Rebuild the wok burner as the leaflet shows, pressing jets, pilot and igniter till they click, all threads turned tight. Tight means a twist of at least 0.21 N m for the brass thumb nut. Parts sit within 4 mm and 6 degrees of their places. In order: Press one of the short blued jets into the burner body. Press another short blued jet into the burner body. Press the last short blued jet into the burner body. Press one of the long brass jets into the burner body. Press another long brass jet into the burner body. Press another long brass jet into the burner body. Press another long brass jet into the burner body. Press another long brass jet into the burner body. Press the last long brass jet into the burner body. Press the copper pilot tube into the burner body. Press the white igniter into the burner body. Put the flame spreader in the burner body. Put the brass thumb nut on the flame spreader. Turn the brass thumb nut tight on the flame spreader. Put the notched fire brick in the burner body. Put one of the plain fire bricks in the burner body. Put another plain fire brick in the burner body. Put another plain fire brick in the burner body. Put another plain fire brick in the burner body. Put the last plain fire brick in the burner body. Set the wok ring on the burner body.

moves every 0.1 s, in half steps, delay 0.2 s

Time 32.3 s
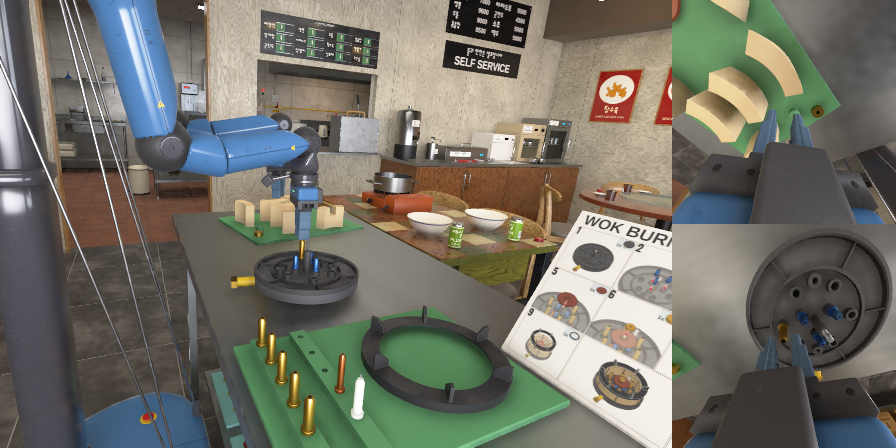C515 R478571484501600500531500405022e416516433 L451566569500600500477500403023e380513532

R488496382499494501500
R486504372497494500500
R485504371499494499500
R486504372500494500500
R486506372499494501500
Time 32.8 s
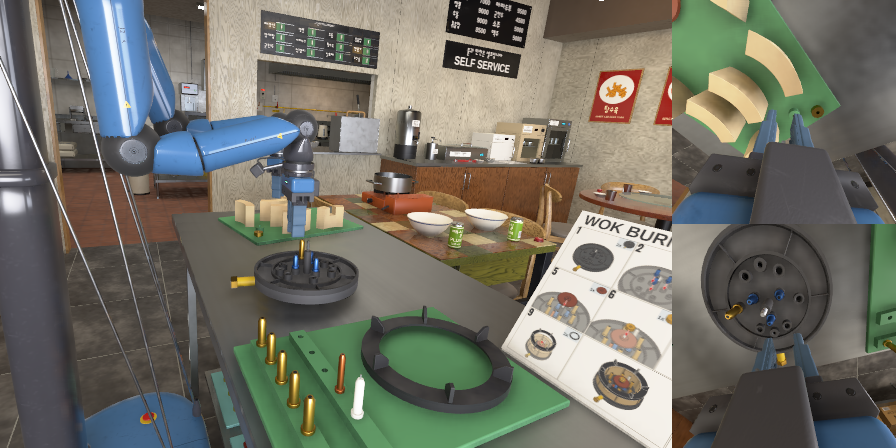C515 R476564458500600500535500406034e405518423 L451566569500600500477500403023e380513532

R488508374497494500500
R488510374497494500500
R486514372497494500500
R486520375497494500500
R486532381497494500500
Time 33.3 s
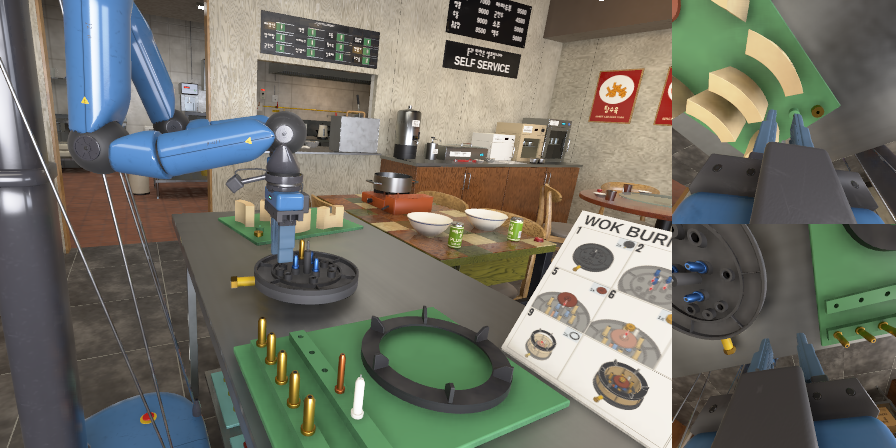C515 R473566423500600501540501408036e393517423 L451566569500600500477500403023e380513532

R489544392497494500500
R492548428
R495542463
R498526486
hold
